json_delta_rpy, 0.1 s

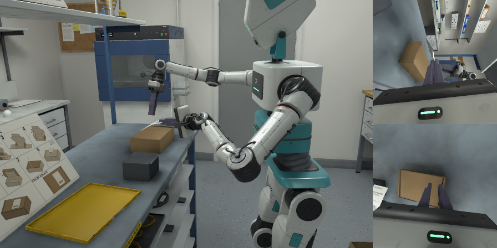R 628 -354 1031, 19 22 -96, -22 -94 -26, 22. L 543 -80 1055, 70 -70 -16, 18 -4 98, 0. Base. Camera 411 1243 1400, 2 -96 -26, -100 -1 -3

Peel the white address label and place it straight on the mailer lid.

{"left": {"position": {"x": 2.0, "y": -21.5, "z": -4.3}, "grip": 0.01}}
